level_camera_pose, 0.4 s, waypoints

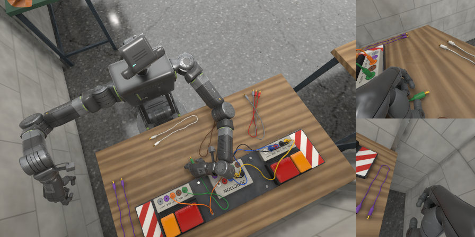R -478 740 -72, 0 100 0, 2 0 -100, 15, tips 17 26 107, 17 68 108, 6 43 74, -10 40 66, -22 39 59. L 49 937 51, -15 92 36, 93 0 37, 15, tips 17 -26 106, 17 -68 108, 6 -44 74, -10 -40 66, -22 -39 60. Base. Camera 1781, -3 95 31, 100 4 0
R380685232500600500502500400015t500500500i500500500m500500500r500500500l500500500 L512734263485592536593500537015t500500500i500500500m500500500r500500500l500500500 B500500500

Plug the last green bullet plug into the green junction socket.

Rt500499500l500500499 L512742263483592535590500544015i500499500m501500499l501500500
